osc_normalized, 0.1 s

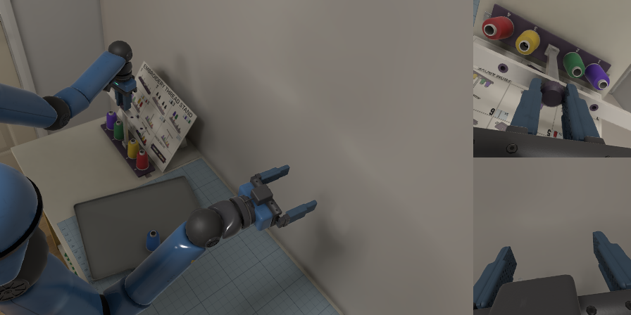R 613 -309 574, 98 -17 9, -17 -99 0, 94. L 586 465 240, -1 0 -100, -27 96 0, 27. Base. Camera 111 -554 1198, 52 45 -73, 77 -62 17

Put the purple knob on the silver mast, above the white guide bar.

[0.000, 0.000, 0.000, 0.000, 0.000, 0.000, -1.00, 0.000, 0.000, 0.000, 0.002, -0.003, -0.329, 0.63, 0.000, 0.000, 0.000]
